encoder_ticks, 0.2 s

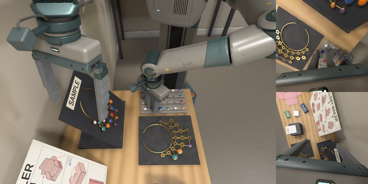R joints 102 0 -67 42 71 -103 38, 809 -31 352, 25 0 -97, 0 -100 0, 128. L joints 101 20 -117 107 93 -65 57, 551 64 28, 0 0 -100, -43 -90 0, 24. Torso joints 708. Base. Camera 961 211 697, -55 -28 -79, -40 91 -5
3213,2052,1285,2520,2855,872,2484,128,3196,2281,716,3264,3112,1306,2702,24,708,0,0,2048

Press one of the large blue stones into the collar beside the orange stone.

3213,2053,1285,2522,2855,872,2485,128,3189,2278,710,3262,3103,1313,2705,24,708,0,0,2048
